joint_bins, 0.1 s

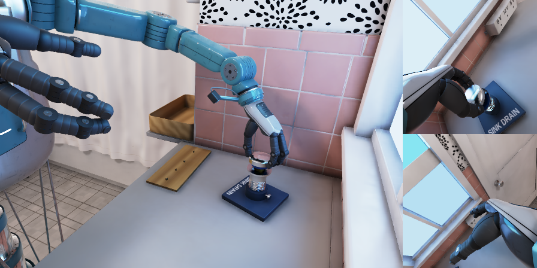R joints 40 -6 -31 134 -8 -108 112, 476 -21 396, 57 75 -33, 67 -66 -34, 96, tips 15 -12 123, 21 106 124, 4 106 125. L joints 76 57 -86 74 85 -39 -3, 584 372 128, 0 0 -100, -94 34 0, 50, tips 17 -13 124, 24 -77 125, 6 -79 125. Torso joints 373. Base. Camera 695 -228 469, -38 82 -43, 90 43 3

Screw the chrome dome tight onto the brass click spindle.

128 128 128 128 128 128 128 255 128 128 128 128 128 128 128 128 128 125 120 139 107 151 109 75 92 128 128 128 128 127 128 128 128 128 128 128 128 128
